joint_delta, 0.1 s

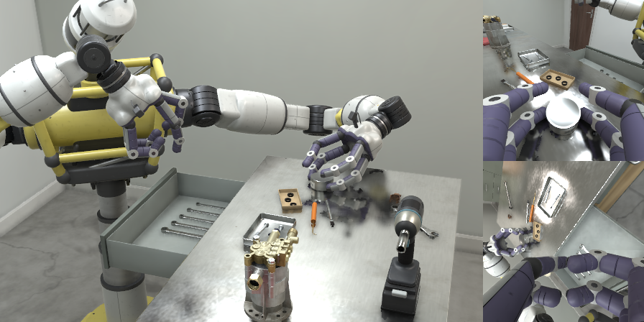R joints 103 9 -63 95 -73 83 -2, 517 202 378, -5 56 -83, 7 -83 -56, 0, tips 0 0 234, 29 18 173, -29 18 174, -29 -18 174. L joints -43 64 66 104 -40 91 -156, 434 657 198, 32 -86 -40, -94 -35 0, 61, tips 29 43 234, 29 -44 234, -29 -46 235, -29 46 235. Torso joints 445. Camera 2104 71 1045, -89 18 -41, 21 98 -3

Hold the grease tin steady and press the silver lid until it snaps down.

Rt500499499i500500500m500500501r500500501 L506509505508506497517501t500501500i500499500m500507499r500494499
